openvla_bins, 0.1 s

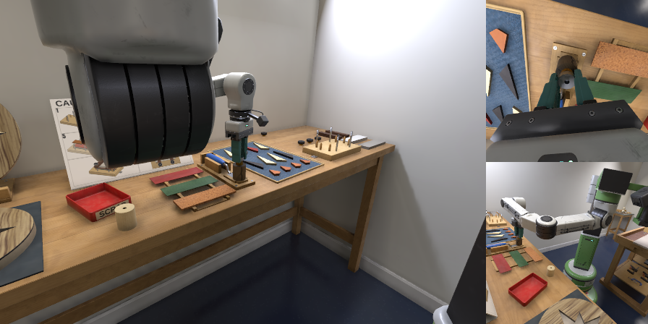R -12 -17 820, -2 94 35, -49 30 -82, 28. Base. Camera 367, 2 -94 -35

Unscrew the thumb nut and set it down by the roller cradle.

128 128 128 129 89 114 0 128 128 128
